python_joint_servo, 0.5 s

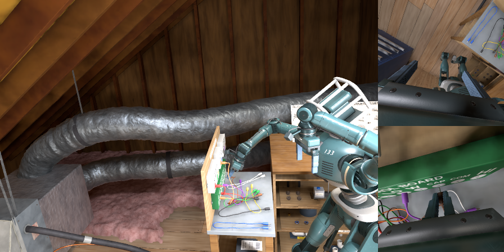R joints 87 75 -98 111 58 -64 65, 496 -398 89, 48 -16 -86, -34 -94 -1, 12. L joints 160 48 -118 98 -43 111 -132, 331 250 448, 0 0 -100, 0 -100 0, 110. Torso joints 377. Base. Camera 886 1316 1038, -10 -94 -32, -98 14 -11
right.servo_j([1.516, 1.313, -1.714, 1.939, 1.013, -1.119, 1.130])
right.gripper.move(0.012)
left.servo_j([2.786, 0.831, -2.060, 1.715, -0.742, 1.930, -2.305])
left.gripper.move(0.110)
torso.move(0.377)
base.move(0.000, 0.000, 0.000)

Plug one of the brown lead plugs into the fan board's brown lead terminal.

right.servo_j([1.511, 1.284, -1.707, 1.881, 1.029, -1.105, 1.102])
right.gripper.move(0.000)
left.servo_j([2.784, 0.829, -2.061, 1.713, -0.743, 1.929, -2.305])
